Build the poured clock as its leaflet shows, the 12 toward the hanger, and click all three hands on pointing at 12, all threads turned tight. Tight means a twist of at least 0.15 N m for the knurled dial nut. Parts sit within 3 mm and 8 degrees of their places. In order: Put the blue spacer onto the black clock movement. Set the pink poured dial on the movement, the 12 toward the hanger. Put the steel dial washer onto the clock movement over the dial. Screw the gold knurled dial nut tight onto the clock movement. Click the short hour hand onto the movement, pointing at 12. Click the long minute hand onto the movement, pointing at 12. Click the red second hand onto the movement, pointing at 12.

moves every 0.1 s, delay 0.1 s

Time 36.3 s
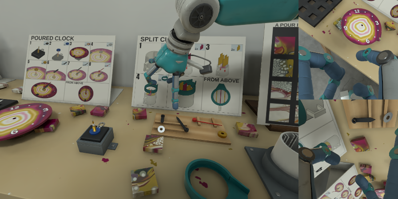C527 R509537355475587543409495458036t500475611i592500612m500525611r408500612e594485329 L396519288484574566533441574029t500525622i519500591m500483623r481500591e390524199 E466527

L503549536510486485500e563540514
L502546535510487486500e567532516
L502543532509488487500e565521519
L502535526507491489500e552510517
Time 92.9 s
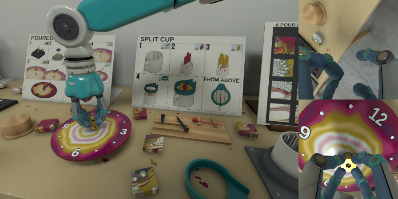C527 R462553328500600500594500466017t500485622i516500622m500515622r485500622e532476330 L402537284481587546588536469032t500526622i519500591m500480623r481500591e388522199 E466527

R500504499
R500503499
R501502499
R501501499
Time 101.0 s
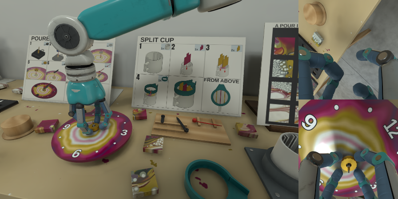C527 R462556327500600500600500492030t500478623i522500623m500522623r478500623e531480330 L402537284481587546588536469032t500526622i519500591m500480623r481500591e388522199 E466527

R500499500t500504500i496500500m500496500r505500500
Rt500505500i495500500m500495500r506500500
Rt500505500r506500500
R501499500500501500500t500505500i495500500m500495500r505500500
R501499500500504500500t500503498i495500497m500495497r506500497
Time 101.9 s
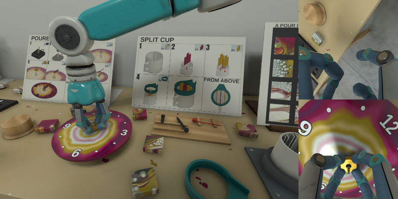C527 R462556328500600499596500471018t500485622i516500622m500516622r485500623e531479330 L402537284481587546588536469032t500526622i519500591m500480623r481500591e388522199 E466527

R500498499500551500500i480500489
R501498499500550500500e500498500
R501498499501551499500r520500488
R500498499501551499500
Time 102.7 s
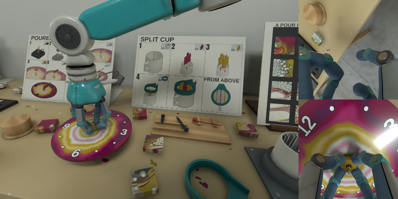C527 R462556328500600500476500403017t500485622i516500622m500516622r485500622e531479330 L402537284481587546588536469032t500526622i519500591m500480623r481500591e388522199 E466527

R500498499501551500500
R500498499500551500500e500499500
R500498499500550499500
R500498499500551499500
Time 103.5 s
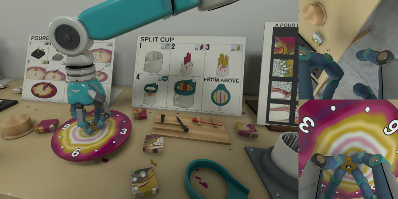C527 R462556328500600500402500521017t500485622i516500622m500516622r485500622e531479330 L402537284481587546588536469032t500526622i519500591m500480623r481500591e387522199 E466527

R500498499500551499500
R500499499500550499500e497498499
R500499499501550500500
R500498499501551500500
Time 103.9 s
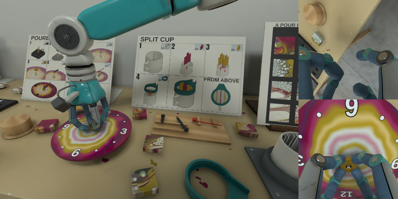C527 R462556328500600500444500583017t500485622i516500622m500516622r485500622e531478330 L402537284481587546588536469032t500526622i519500591m500480623r481500591e388522199 E466527

R501499499500551500500
R500499500500550500500
R500498500500551499500e497498499
R500498500500551499500
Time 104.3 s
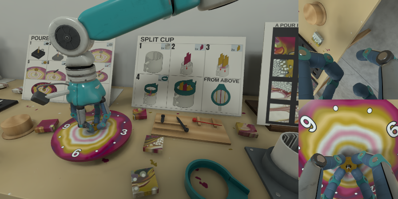C527 R462557328500600500517500598017t500485622i516500622m500516622r485500622e531479330 L402537284481587546588536469032t500526622i519500591m500480623r481500591e388522199 E466527

R500498499501551500500
R501499499501550500500
R501498499500547499500e499498500
R500498500500530499500
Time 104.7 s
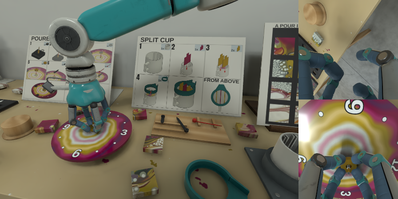C527 R462557328500600500581500559017t500485622i516500622m500516622r485500622e531479330 L402537284481587546588536469032t500526622i519500591m500480623r481500591e388522199 E466527

hold
hold
hold
R501499499500499500500t500510495i485499492m500485492r515499492
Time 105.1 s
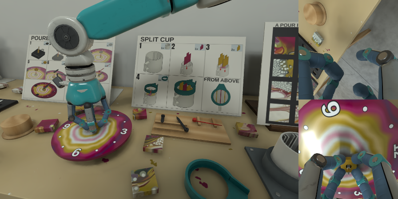C527 R462556328501600500594500535017t500485622i516500622m500516622r485500622e530478329 L402537284481587546588536469032t500526622i519500591m500480623r481500591e388522199 E466527

R501498499500497500500t500503499i495500498m500495498r505500498
R501498499500494501500t500499500i501500500m500501500r499500500
R501498499500488501500t500498500i502500500m500502500r498500500
R501498499500471500500t500497500i503500500m500503500r497500500
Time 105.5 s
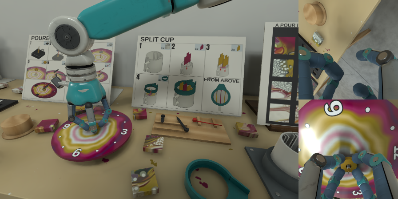C527 R462556328500600500591500542021t500483623i518500623m500518623r483500623e531478330 L402537284481587546588536469032t500526622i519500591m500480623r481500591e388522199 E466527

R500498499500455500500
R500498499500448500500e500500500
R500498499500446501500
R501497499499446501500t500498500i501500500m500501500r498500500e499497500
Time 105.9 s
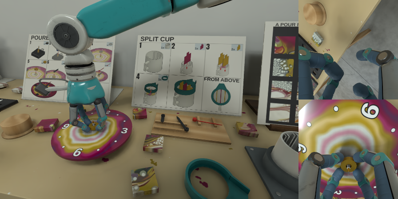C527 R462555328500600500545500589025t500481623i520500623m500520623r481500623e531477330 L403536284481587546588536469032t500526622i519500591m500480623r481500591e388521200 E466527

R501498499499446500500i502500500
R500499499500446501500t500498500m500502500r498500500
R501500499500446501500t500498500r498500500
R501498500500446500500
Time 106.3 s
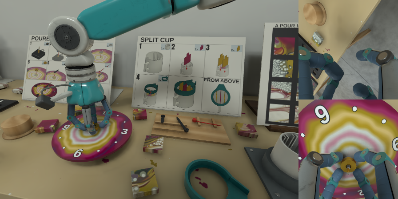C527 R462556327500600500465500594029t500479623i521500623m500521623r479500623e531478330 L402537284481587546588536469032t500526622i519500591m500480623r481500591e388522199 E466527

R500498500500447500500e500499500
R500498499499446501500
R500498499499446501500
R501499499500446501500e500499500
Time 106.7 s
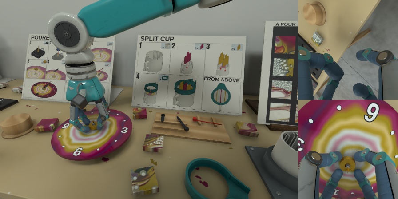C527 R462555328500600500408500539031t500478623i522500623m500522623r478500623e531478330 L403536284481587546588536469032t500526622i519500591m500480623r481500591e388522200 E466527

R501499499500446500500
R500498500500446500500
R500499499500446501500
R501499500500447501500e499498500
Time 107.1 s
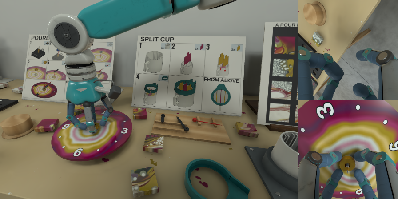C527 R462556328500600500409500459031t500478623i522500623m500522623r478500623e531478330 L402536284481586546588536469032t500526622i519500591m500480623r481500591e388522200 E466527

R501498499500446500500
R500498499500446501500
R500499499499446501500
R501499500500446500500e500499500
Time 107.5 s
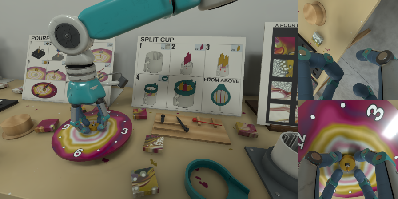C527 R462556328500600500467500406031t500478623i522500623m500522623r478500623e531479330 L402537284481586546588536469032t500526622i519500591m500480623r481500591e388522199 E466527

R500499499500446500500
R500498499500446501500
R501498499499446501500e500499500
R501499500500446500500
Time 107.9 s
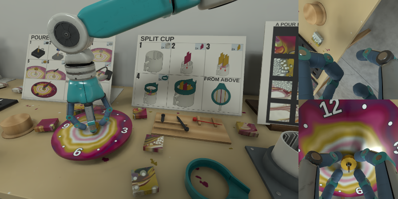C527 R462555327500600500547500412031t500478623i522500623m500522623r478500623e531479330 L403536284481587546588536469032t500526622i519500591m500480623r481500591e388522200 E466527

R500498499500446501500
R500499499499446501500
R501499500500451500500e500499500
R501499499500469500500
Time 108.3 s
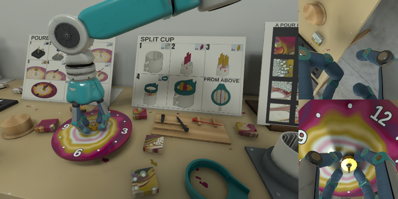C527 R462556328500600499596500473031t500478623i522500623m500522623r478500623e531479330 L402537284481587546588536469032t500526622i519500591m500480623r481500591e388522199 E466527

hold
hold
hold
R501499500t500503500i497500500m500497500r504500500
R501500501t500504500m500496500
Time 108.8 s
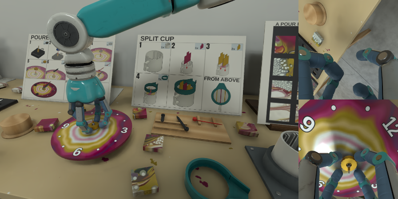C527 R462555327500600500600500491031t500478623i522500623m500522623r478500623e531478330 L402536284481586546588536469032t500526622i519500591m500480623r481500591e387521200 E466527

Ri496500500r505500500
Rt500504500i496500500m500496500r505500500
R500498499500503500500t500504500i496500500m500496500r501500500
R500498499500510500500t500499500i496500500m500496500r499500499
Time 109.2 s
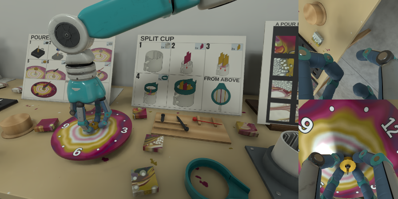C527 R462556328500600500600500491023t500481623i518500623m500519623r481500623e531478330 L402536284481587546588536469032t500526622i519500591m500480623r481500591e387521200 E466527

R500499499501527500500t500503498i496500498m500496498r507500497
R500499499501542500500t500509496i488500494m500487494r515500493
R500498499500548500500t500511495i485500492m500485492r518500492e500498500
R501498500500551500500m500485492
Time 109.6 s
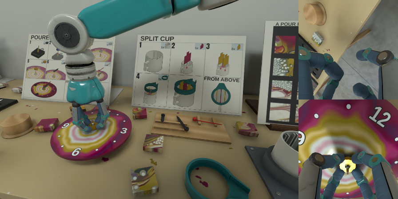C527 R462556328500600500589500455020t500483622i516500622m500516623r483500623e531479330 L402536284481587546588536469032t500526622i519500591m500480623r481500591e387521200 E466527

R501498500501551499500i485500492r516500492
R500498499501551499500t500510495
R500498499500550500500m500485492r517500492e499498500
R500499499500550500500i484500492r517500491
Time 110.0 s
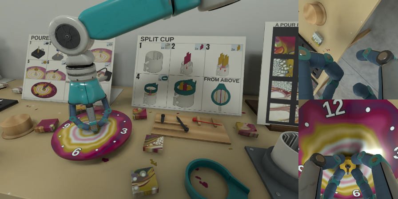C527 R462556328500600500532500405018t500484622i515500622m500516622r484500622e531479330 L402536284481587546588536469032t500526622i519500591m500480623r481500591e388522199 E466527

R500498500501551499500
R500498500501551499500
R500499500500551500500e499499500
R501499500500551500500t500511494i483500490m501484491r518500490
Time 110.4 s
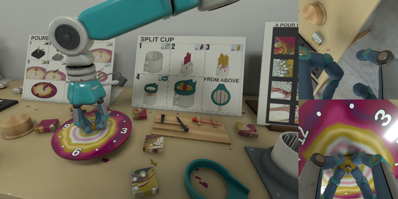C527 R462556328500600500457500410018t500484622i515500622m500516622r484500622e531479330 L402537284481587546588536469032t500526622i519500591m500480623r481500591e388522199 E466527

R501498500500550500500t500513493i481500489m501482490r520500489
R500498499500550499500i480500488m501481489r521500488
R500498499501551499500m501481489e497498499
R501499499501551499500m501481490
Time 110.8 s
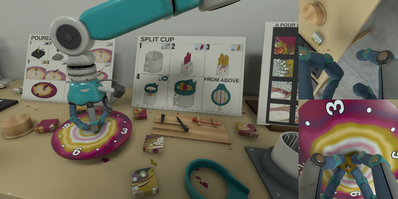C527 R462556328500600500407500465018t500484622i515500622m500515622r484500622e531479330 L402537284481587546588536469032t500526622i519500591m500480623r481500591e388522199 E466527

R501498499500550500500
R501498500500550500500m501481490
R501498500501550500500m501481490e498498500
R500499499501551499500m501482489
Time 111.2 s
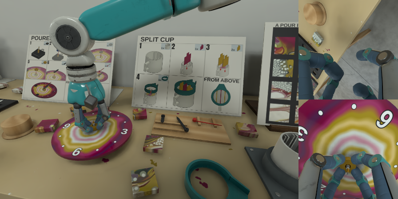C527 R462556328500600500408500539017t500484622i515500622m500515622r484500622e531479330 L402537284481587546588536469032t500526622i519500591m500480623r481500591e388522199 E466527

R500498499500551499500m501482489
R501498500500551500500m501482490
R501498500501551500500i481500489m502482490e499498500
R501498499501551500500m502482490
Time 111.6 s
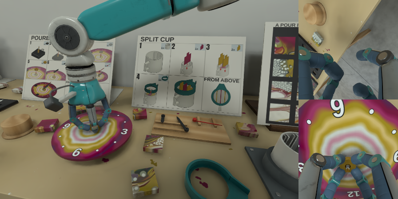C527 R462556328500600500461500592017t500484622i515500622m500515622r484500622e531479330 L402537284481587546588536469032t500526622i519500591m500480623r481500591e388522199 E466527

R500499499500550500500m502482490
R501499499500550500500m502482490e499499500
R501498499500551499500m502482490
R500498499500551499500m502482490
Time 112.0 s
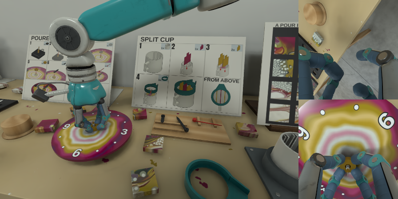C527 R462557328500600500536500593017t500484622i515500622m500515622r484500622e531479330 L402537284481587546588536469032t500526622i519500591m500480623r481500591e388522199 E466527

R500498499501550500500m502482490
R500498499501547500500m502482490e499498500
R500498499500530500500m502482490
Rm502482490
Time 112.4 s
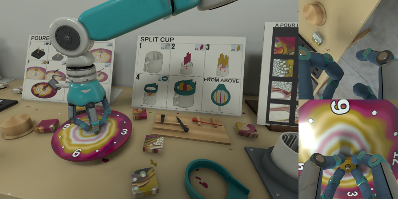C527 R462557328500600500590500543017t500484622i515500622m500515622r484500622e531478330 L402537284481587546588536469032t500526622i519500591m500480623r481500591e388522199 E466527

Rm502482490
Rm502482490
Rt500514493m502482490
Rm503482490r522500487
Rm503482490
Rm503482490
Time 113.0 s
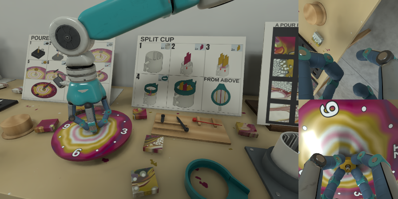C527 R462557328500600500593500536017t500484622i515500622m500515622r484500622e531478330 L402537284481587546588536469032t500526622i519500591m500480623r481500591e388522199 E466527

Rm503482490
Rm503482490
Rm503482490
Rt501513492m503482490
Rt500507496i490500495m502490495r512500494
R500498499500498500500t500500501i499500500m500499500r501500500
R500498499500495500500t500499500i501500500m500501500r499500500
R500498499500492500500t500497500i503500500m500502500r498500500
R500498498500481500500t500497499i503500499m500503499r497500499
R501498499500463500500
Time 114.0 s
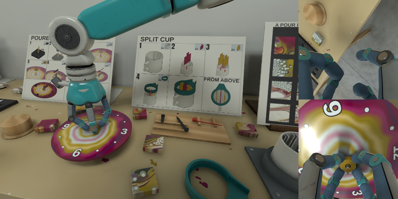C527 R462556328500600500591500542022t500482623i517500623m500518623r482500623e530478330 L402537284481587546588536469032t500526622i519500591m500480623r481500591e388522199 E466527

R501497499500450501500e499498500
R501497499500447501500r499500500
R500497500500446501500i501500501
R501499500500446500500t500499501i502500501m500501501r499500501
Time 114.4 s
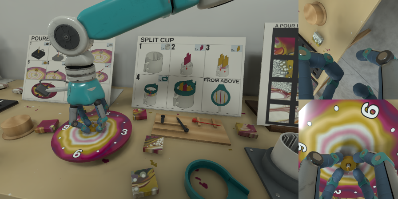C527 R462556328500600500545500589026t500480622i519500622m500520622r480500622e531478330 L402537284481586546588536469032t500526622i519500591m500480623r481500591e388522199 E466527

R501498500500446500500t500498501i502500501m500502501e499499500
R501498499499446501500r499500501
R500498499499447501500r499500500
R500499499500446500500
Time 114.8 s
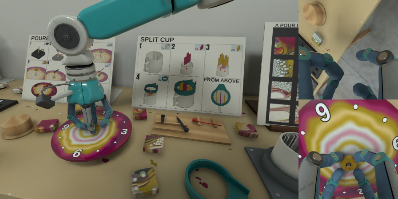C527 R462556328500600500466500594029t500479623i521500623m500521623r479500623e531478330 L402537284481587546588536469032t500526622i519500591m500480623r481500591e388522199 E466527

R500499499500446500500i501500500e498499499
R501499499499446501500
R501498500499446501500
R501499500500446501500e498499500
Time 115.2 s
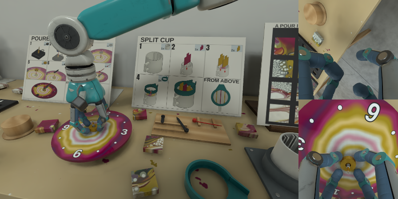C527 R462556328500600500408500539030t500478623i522500623m500522623r478500623e531479330 L402537284481586546588536469032t500526622i519500591m500480623r481500591e388522199 E466527

R500499499500446501500
R500498499500447500500
R501498499500446500500
R500499499500446501500
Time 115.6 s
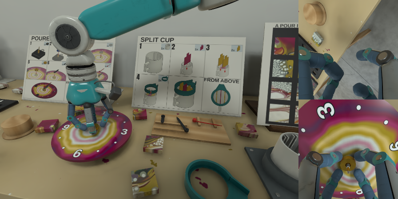C527 R462556328500600500408500460030t500478623i522500623m500522623r478500623e531479330 L402537284481587546588536469032t500526622i519500591m500480623r481500591e388522199 E466527

R500499499500446501500e499499500
R501498499500446500500
R501498499500446500500
R501499500499446501500
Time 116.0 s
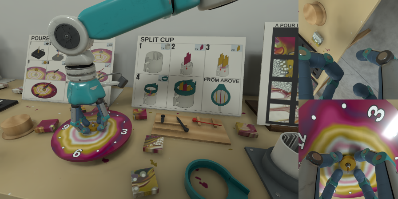C527 R462556328500600500467500406030t500478623i522500623m500522623r478500623e531479330 L402537284481587546588536469032t500526622i519500591m500480623r481500591e388522199 E466527

R501499500499446501500e499499500
R500498499500447501500
R500498499500446501500
R501499499500446500500
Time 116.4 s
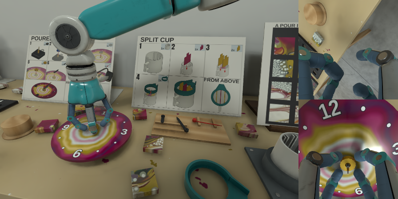C527 R462556328500600500546500411030t500478623i522500623m500522623r478500623e531479330 L402537284481586546588536469032t500526622i519500591m500480623r481500591e388522199 E466527

R501499500500446500500e500499500
R500499499500445501500
R500498499500458501500
R501498499500480500500
